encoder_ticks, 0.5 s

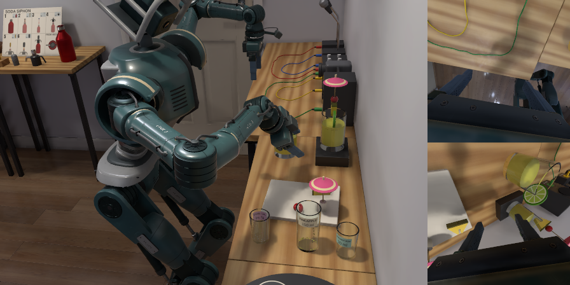R joints 87 44 -92 122 61 -51 -98, 464 -35 123, 45 52 -73, -21 85 48, 69. L joints 34 110 -23 130 110 -89 30, 281 390 182, 0 0 -100, 0 -100 0, 110. Torso joints 324. Base. Camera 531 -1125 742, -24 84 -49, 97 23 -8
3038,2550,1006,3431,2746,1464,933,69,2431,3294,1786,3523,3300,1038,2390,110,324,0,0,2048

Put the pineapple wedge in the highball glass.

3077,2413,909,3354,2611,1116,1150,69,2431,3295,1782,3524,3299,1041,2390,110,326,0,0,2048
